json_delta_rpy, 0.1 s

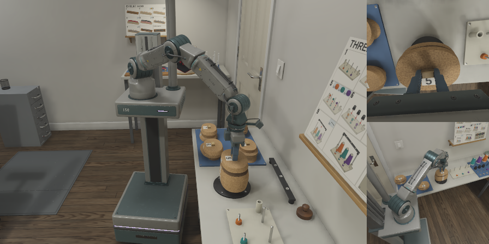R 498 490 149, 0 0 -100, 99 13 0, 27. Base. Camera 1455 407 740, -90 -12 -42, -12 99 -2

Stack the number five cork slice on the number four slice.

{"arm": {"position": {"x": -0.1, "y": 0.1, "z": -1.9}, "grip": 0.17}}
